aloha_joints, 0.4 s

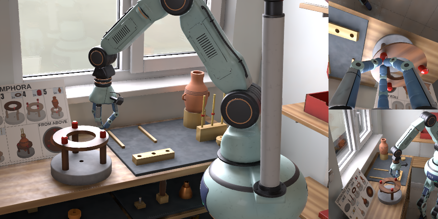R joints 20 25 105 2 45 -41, 447 -164 188, 0 0 -100, 95 33 0, 5, tips 0 -11 145, 8 5 144, -10 6 144. Torso joints 304. Base. Camera 166 1370 830, 4 -94 -35, -100 -6 4
[0.348, 0.430, 1.837, 0.043, 0.783, -0.709, 0.04, 0.000, -0.011, 0.145, 0.008, 0.005, 0.144, -0.010, 0.006, 0.144, 0.304, 0.000, 0.000, 0.000]

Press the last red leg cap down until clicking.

[0.347, 0.431, 1.836, 0.042, 0.784, -0.708, 0.01, 0.000, -0.008, 0.147, 0.006, 0.003, 0.146, -0.008, 0.005, 0.147, 0.304, 0.000, 0.000, 0.000]
